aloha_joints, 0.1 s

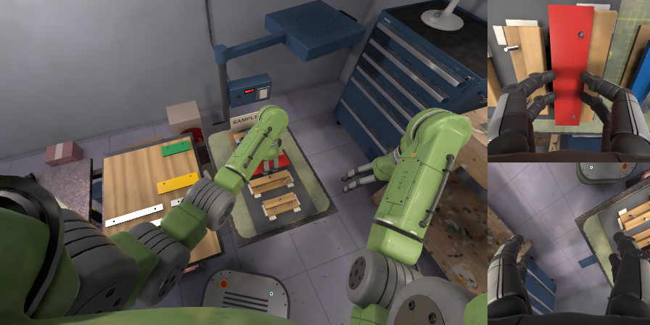R joints 18 -32 96 51 112 158 4, 433 -311 204, 0 0 -100, 0 100 0, 126, tips 18 -74 147, 18 74 147, -18 74 147, -18 -74 147. L joints -22 17 36 44 40 -120 -88, 556 4 51, 0 0 -100, 87 49 0, 34, tips 19 23 145, 18 -26 146, -18 -26 146, -18 26 146. Torso joints 749. Base. Camera 101 10 781, 52 9 -85, 17 -99 0
[-0.388, 0.291, 0.635, 0.769, 0.706, -2.088, -1.538, 0.27, 0.019, 0.023, 0.145, 0.018, -0.026, 0.146, -0.018, -0.026, 0.146, -0.018, 0.026, 0.146, 0.311, -0.551, 1.684, 0.897, 1.946, 2.752, 0.065, 1.00, 0.018, -0.074, 0.147, 0.018, 0.074, 0.147, -0.018, 0.074, 0.147, -0.018, -0.074, 0.147, 0.749, 0.000, 0.000, 0.000]

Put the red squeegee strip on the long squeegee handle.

[-0.387, 0.297, 0.619, 0.766, 0.693, -2.066, -1.551, 0.15, 0.019, 0.002, 0.137, 0.018, 0.006, 0.132, -0.018, 0.005, 0.132, -0.018, -0.006, 0.132, 0.311, -0.551, 1.684, 0.897, 1.947, 2.751, 0.065, 1.00, 0.018, -0.074, 0.147, 0.018, 0.074, 0.147, -0.018, 0.074, 0.147, -0.018, -0.074, 0.147, 0.749, 0.000, 0.000, 0.000]
